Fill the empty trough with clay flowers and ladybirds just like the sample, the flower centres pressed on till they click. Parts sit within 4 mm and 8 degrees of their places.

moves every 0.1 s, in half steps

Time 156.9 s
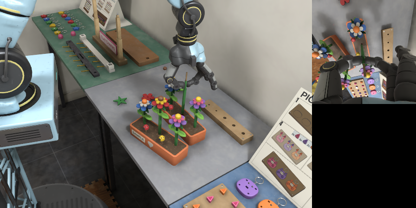C538 R526648470507600502596493529003t500484658i530596676m500510660r470595676e451490450

R500512500
R500510500
R500510500
R498510501
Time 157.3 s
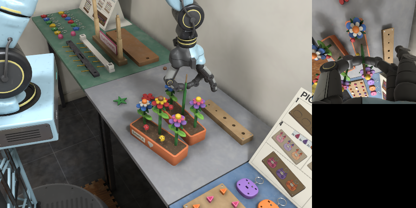C538 R526650470507600502596493529003t500484658i530596676m500510660r470595676e453491451

R498508501
R500508500
hold
hold
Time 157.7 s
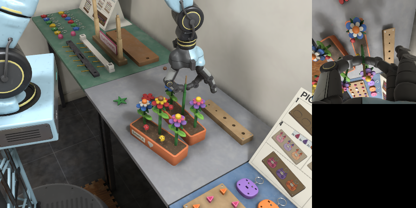C538 R526651470507600502596493529003t500484658i530596676m500510660r470595676e454492451

hold
R500512500
R500524500e500504508
R500526500
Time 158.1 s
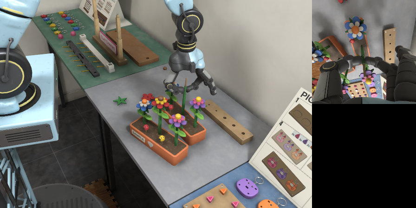C538 R526654470507600502595493529003t500484658i530596676m500510660r470595676e455493452

R500520500t500503499i500499500m500494497
R499514498t500501499m500498499
Rt500499500i500501500m500501500
Ri500501500
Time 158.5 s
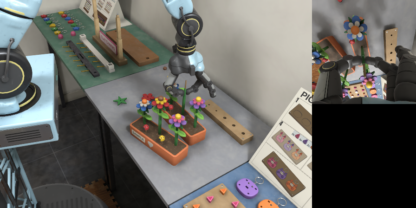C538 R526656470507600502596493529005t500484658i530596676m500511660r470595676e456494453

R500502500t500499500m500501500
Rt500499500
Rt500496500m500503500
Rt500492501i500509495m500509500r500510495
R500500500t500492500i500516491m500510500r500519489
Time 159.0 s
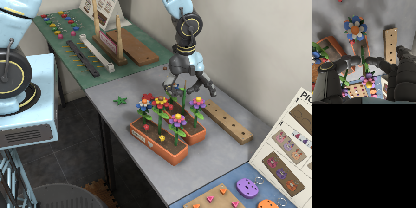C538 R526656470507600502596493529016t500478658i530601674m500517660r470600674e456494453

R500498500t500496500i500520487m500506500r500520488
R500494500t500499500i500518487r500518488
R500486500r500511492
R498476501500498500500i500508494r500507494
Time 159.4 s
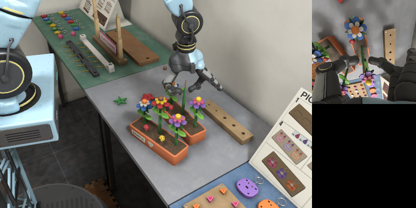C538 R526653470507600502595493529023t500476658i530621660m500521660r470621660e455493453

R497460509500490500500
R496448522500480500500i500502498r500503497
R497460532500472500500
R497482540499466502500i500503497
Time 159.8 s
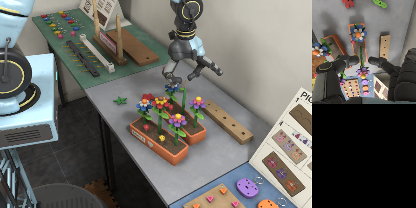C538 R525645474507600503591492541023t500476658i530622660m500521660r470624657e449489450

R499502544499464502500
R499510546501464502500
R499514544501464502500
R501516546498462501500
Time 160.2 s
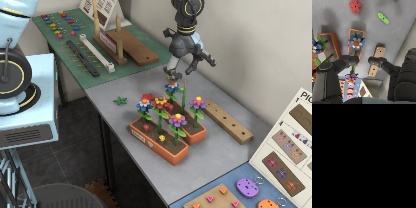C538 R525646485504600504574495567022t500476658i530622659m500521660r470625657e452491451

R499518546498462501500
R499518546501464502500
R501516544501464502500
R501518544500464500500
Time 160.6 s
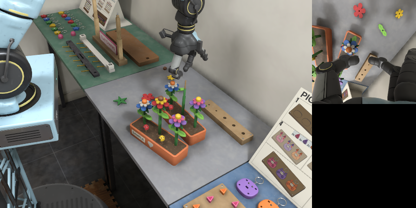C538 R525649494502600503553496585022t500476658i530622659m500521660r470625657e456495454

R499516546500464500500
R499516546498464501500
R501516544498462501500
R497518547500462500500
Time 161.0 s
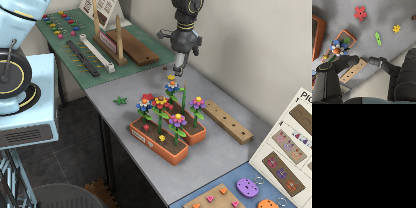C538 R524652504501600502528498596022t500476658i530622659m500521660r470625657e460498458

R499518544500464500500
R499520544500464500500
R499524546498464501500
R499528546498464501500
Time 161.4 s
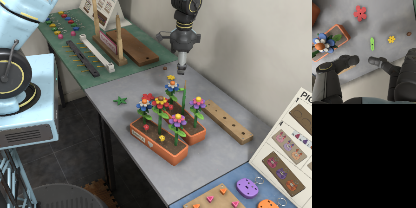C538 R524657514500600501501499600022t500476658i530622659m500521660r470625657e465503462

R499538546500464500500
R501550544499464498500e519530530
R499572538499468498500e526540538
R500588534500476500500e532550538
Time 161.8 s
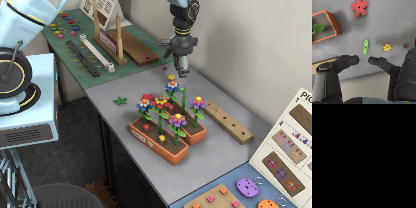C538 R524669523500600500476500597022t500476658i530622659m500521660r470625657e471511469

R501590516500486500500e532548530
R500576506
R498552501
R499532498
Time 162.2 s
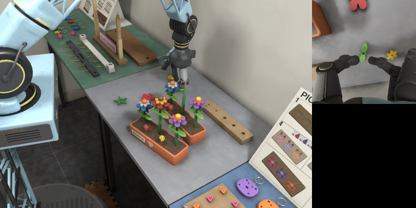C538 R524683525500600500472500596022t500476658i530622659m500521660r470625657e478522475

R499516498
hold
hold
hold
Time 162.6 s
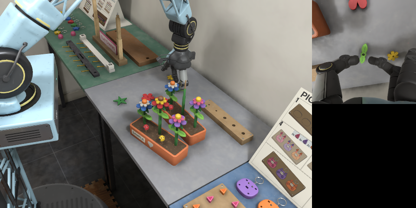C538 R524684525500600500472500596022t500476658i530622659m500521660r470625657e478523476

R502516499
R502532501
R502536501
R502526499t500502500i500503498m500498500
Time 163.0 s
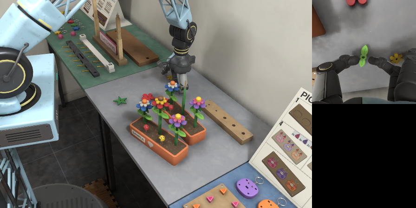C538 R524690525500600500472500596022t500476658i530622659m500521660r470625657e480526478

R499514498t500505500m500495500
R500508500t500505500m500495500
Rt500504500m500495500
Rt500504500m500495500
